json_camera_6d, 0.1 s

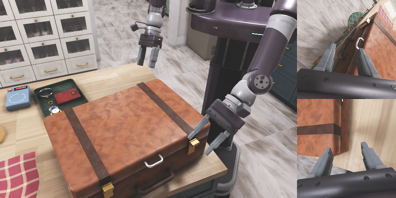R -11 -149 1010, -20 97 13, -66 -24 72, 64. L 142 121 654, -67 74 6, -72 -66 21, 49. Camera 1595, 0 -78 -62
{"right": {"position": [-0.011, -0.149, 1.010], "rotation": [-0.726, -0.058, -0.685, -0.657, -0.235, 0.716], "gripper": 0.064}, "left": {"position": [0.142, 0.121, 0.654], "rotation": [-0.195, -0.094, -0.976, -0.718, -0.665, 0.207], "gripper": 0.049}}

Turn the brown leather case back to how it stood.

{"right": {"position": [-0.012, -0.167, 0.997], "rotation": [-0.726, -0.055, -0.685, -0.658, -0.234, 0.716], "gripper": 0.090}, "left": {"position": [0.151, 0.103, 0.643], "rotation": [-0.136, -0.103, -0.985, -0.745, -0.646, 0.170], "gripper": 0.088}}
